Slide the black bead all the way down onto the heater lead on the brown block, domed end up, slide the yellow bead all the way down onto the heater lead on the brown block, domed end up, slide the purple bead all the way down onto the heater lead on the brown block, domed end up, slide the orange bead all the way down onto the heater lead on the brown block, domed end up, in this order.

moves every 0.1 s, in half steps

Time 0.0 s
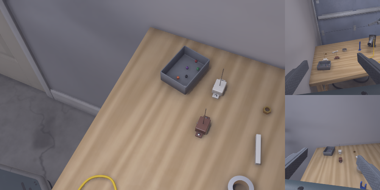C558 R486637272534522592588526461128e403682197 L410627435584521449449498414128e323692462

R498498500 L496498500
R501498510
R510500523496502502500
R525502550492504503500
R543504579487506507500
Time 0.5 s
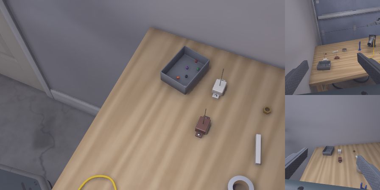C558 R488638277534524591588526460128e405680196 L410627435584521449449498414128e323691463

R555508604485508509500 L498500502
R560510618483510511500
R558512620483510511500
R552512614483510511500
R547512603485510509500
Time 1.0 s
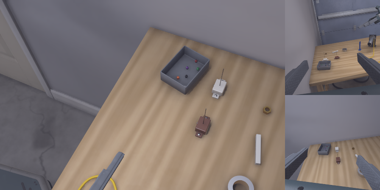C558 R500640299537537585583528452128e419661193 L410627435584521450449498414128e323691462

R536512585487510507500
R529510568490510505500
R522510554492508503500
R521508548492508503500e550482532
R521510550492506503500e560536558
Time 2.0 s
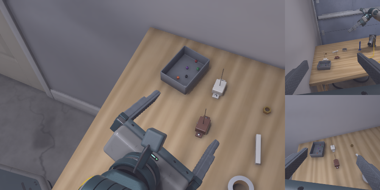C558 R513648330542555572574526438128e448654215 L410627435584522450449498414128e323691463

R531530630479518509500 L496498500
R525534632477520508500
R521540632477522508500
R515544631477522508500
R509550629477522508500
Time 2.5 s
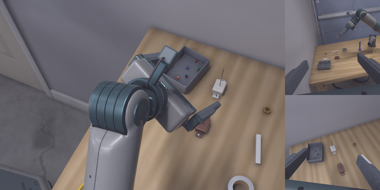C558 R518656356547567557563520425128e464657247 L410627435584522450449498414128e323691463

R503554627477522508500
R495558624478524506500
R490562620478524504500
R482566617476524504500
R474570612476524504500
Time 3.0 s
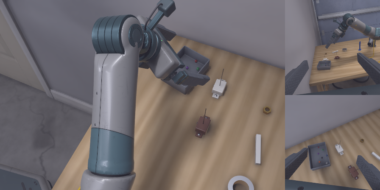C558 R517668381550578538549510414128e468657279 L410627436584521450449498414128e323691463

R466570608478524504500e490486648
R466564592480522503500e492472618
R471550568486518501500e496464586
R479534541490512499500e500466554
R489518519
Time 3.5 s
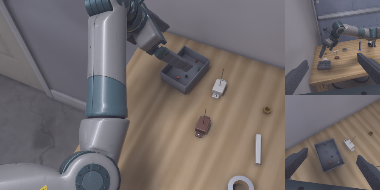C558 R512679396553582522538500407128e467652301 L409627436584521449449498414128e323691463

hold
hold
hold
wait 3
R498496494
hold
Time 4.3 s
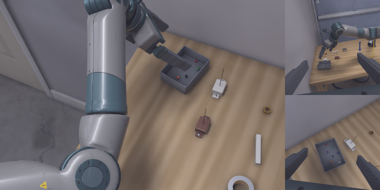C558 R512680397553582521537500407128e468651302 L410627436584521449449498414128e323691463

hold
hold
hold
R502506498500504498460
R506516498500510494460
R512534501501518490460e493508516
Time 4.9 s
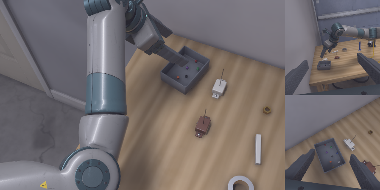C558 R512681397555581520535499406082e467651302 L410627436584521449449498414128e323691463

R518550503501526486460e492504522
R524562506503532482460e494496526
R526570506504534478462e494490532
R528570504506534476500e493486538
R528566502506532476500e491486541
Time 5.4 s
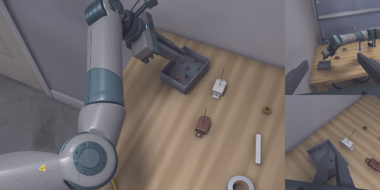C558 R517694398568573508514498401015e466651307 L410627436584521449449498414128e323691463

R522554502505526480500e489492537
R516538501505518484500e492492532
R510520499
hold
hold
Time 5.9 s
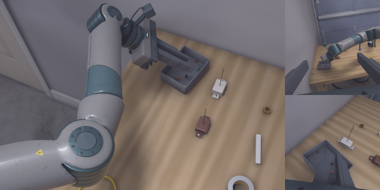C558 R520700399574567502503500400015e465649312 L410627436584521449449498414128e323691462

hold
hold
R504516496500502500500e498498506
R509532493e499492508
R511550493e499490510
R509558493e497494510
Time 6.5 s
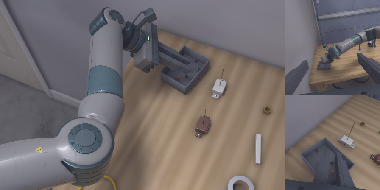C558 R521705398574567502503500400015e465648313 L410627436584521449449498414128e323691463

R504552494e495502510
R500538494e495506508
R500522496
hold
hold
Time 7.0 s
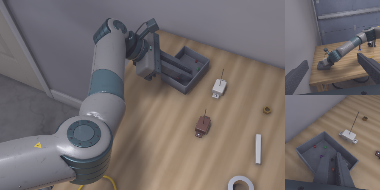C558 R522712398574567502502500400015e465648314 L410627436584521449449498414128e323691463

R498498498500500500492
hold
hold
hold
R498498496502500500497
R500498496502500500505
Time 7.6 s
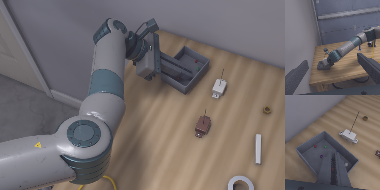C558 R522712398574567502502500400007e465648314 L410627436584521449449498414128e323691463

R500498496
hold
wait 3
R498480498
R496458498
R496422498
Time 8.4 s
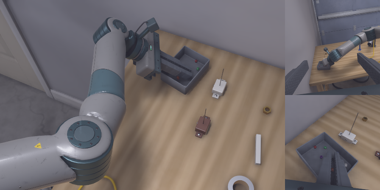C558 R522710398574567502502500400007e465647313 L410627436584521449449498414128e323691463

R497396492500498500500
R496386468500492502500
R496394438500486502500
R495418403500480502500
R494446379500474502500e535460344
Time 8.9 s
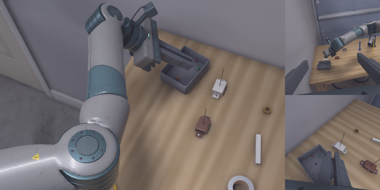C558 R521691391574567507509500400007e471637301 L409627436584521449449498414128e323691463

R491466363500470502500
R492478357498468502500
R490482355498468500500
R492486361500470500500
R502494390500476500500
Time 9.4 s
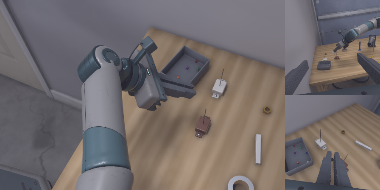C558 R520686365571567521529500404007e473632265 L410627436584521449449498414128e323692463

R513502427500482500500
R515506461e489496449
Re495494480
hold
hold
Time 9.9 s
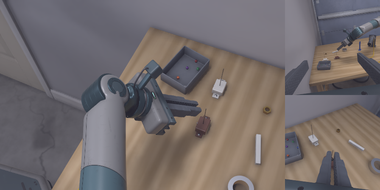C558 R522686355569567527536500407007e471631253 L410627436584521449449498414128e323691463

hold
hold
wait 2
R498498502
hold
hold
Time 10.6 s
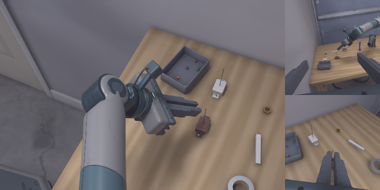C558 R522686355569567527536500407007e471631253 L410627435584521449449498414128e323691463

hold
hold
R512498505
R527500510
R539500515500498500500
R543500515
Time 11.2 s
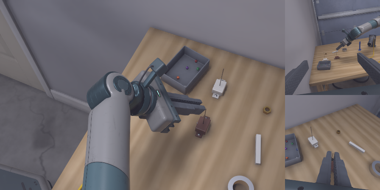C558 R525687357569567527537500407007e472631254 L410627435584521449449498414128e323691463

R532500508
hold
R504498500
hold
hold
hold
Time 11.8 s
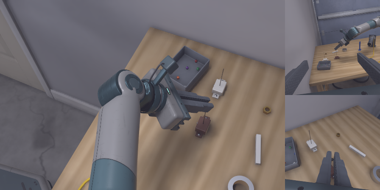C558 R529687358569567527537500407007e472632256 L410627435584521449449498414128e323691463

R500500500
R502502500
R504504500
R502508500
R502510500
R500512498
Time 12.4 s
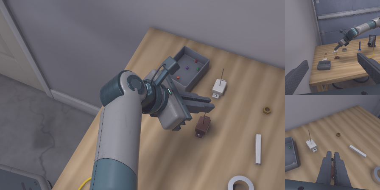C558 R530688359569567527537500407007e472632256 L410627435584521449449498414128e323691463

R498512498
R498512498
R498510498
R498506500
hold
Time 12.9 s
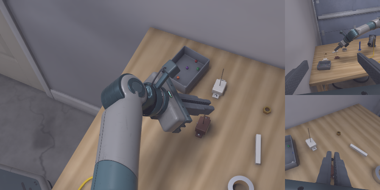C558 R530691358569567527537500407007e472634256 L410627435584521449449498414128e323691463

hold
hold
R498512498
R498526498
R498546500e499520510
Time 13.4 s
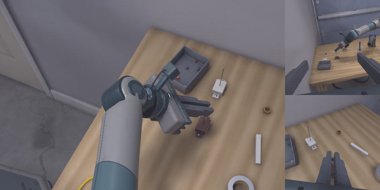C558 R530693358569567527537500407007e472635256 L410627435584521449449498414128e323691463

R498556500
R498564500
R498566500
R498558500
R498544500500500500510
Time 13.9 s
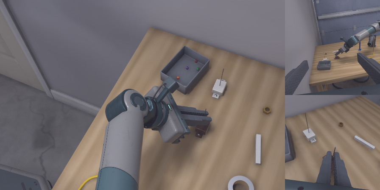C558 R530704358569567527537500407007e471641258 L410627435584521449449498414128e323691463

R498526500500500500508
hold
hold
R498500498
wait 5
R498496498
hold
hold
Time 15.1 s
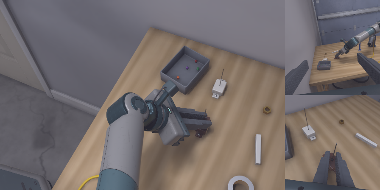C558 R530708358569567527537500407015e471643258 L410627435584521449449498414128e323691463

R486486493
R469474488500500502500
R445454490496498506500e505464490
R426444497489494511500e508452499
R431452519481488521500
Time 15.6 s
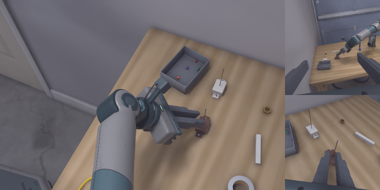C558 R524703357567569527538499408015e471639256 L410627435584521449449498414128e323691463

R447472540472484528500
R466488560470480532500
R477498571468478534500
R481502573469476536500
R481504573471476536500
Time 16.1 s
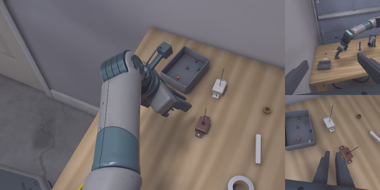C558 R516700368548586519551490414015e474630271 L410627436584521449449498414128e323691463

R483502573473474536500
R483504573475474538500
R483504573477474539500
R483506575477472539500
R483506573479472537500
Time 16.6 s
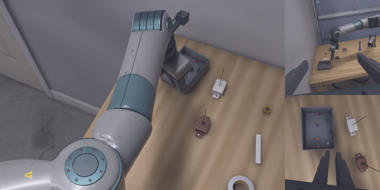C558 R514702382522597508567492426015e473628296 L410627436584521450449498414128e323691463

R483504571481474537500
R486504557486478531500
R487502543490484523500
R490500523495490514500
hold
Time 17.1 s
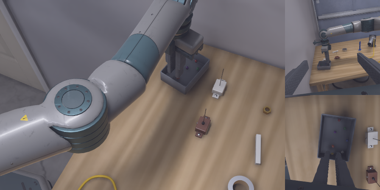C558 R511703394501600500578500437015e465629321 L410627436584521449449498414128e323691463

hold
hold
hold
hold
R500514496500498498500
